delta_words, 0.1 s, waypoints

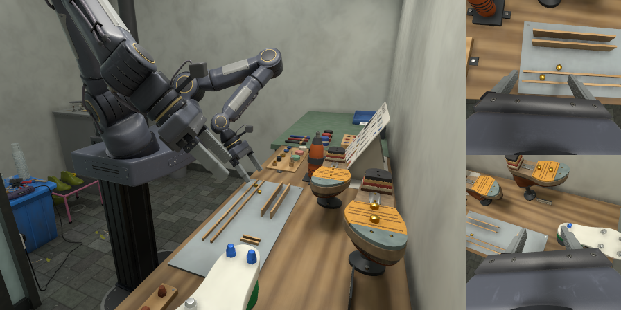R -22 182 477, 67 74 -3, -5 0 -100, 70. L 69 410 967, 55 79 -27, -45 0 -89, 105. Base. Camera 1249, -1 33 94, 100 2 0

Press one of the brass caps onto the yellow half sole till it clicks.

R right 0 L left 1 down 4 away 2 ccw 1 B500500500
